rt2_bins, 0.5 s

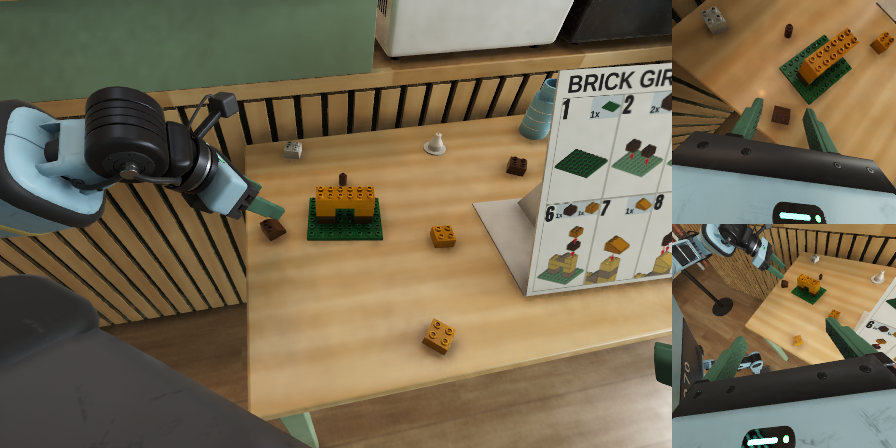R 382 -114 275, 20 79 -57, 97 -25 -1, 110. L 486 282 78, 53 -25 -81, -43 -90 0, 57. Base. Camera 212 32 436, 59 27 -76, 42 -91 0

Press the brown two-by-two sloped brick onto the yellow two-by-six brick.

0 128 128 128 128 128 128 0 127 127 90 128 129 123 144 128 128 128
